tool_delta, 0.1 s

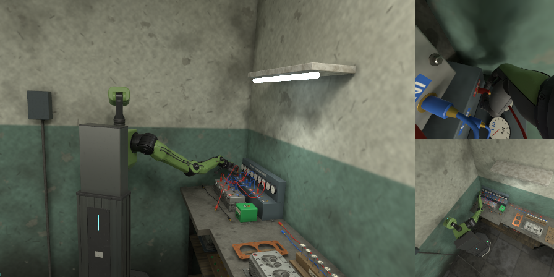R 268 592 1997, 85 51 -11, 10 3 99, 0, tips 17 39 106, 19 62 108, 7 45 63, -10 44 56. Base. Camera 1513, 1 16 99, 100 -5 0

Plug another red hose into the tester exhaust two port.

R499500500500500500501t499498500i499502500m500500500r500500499 B500500500
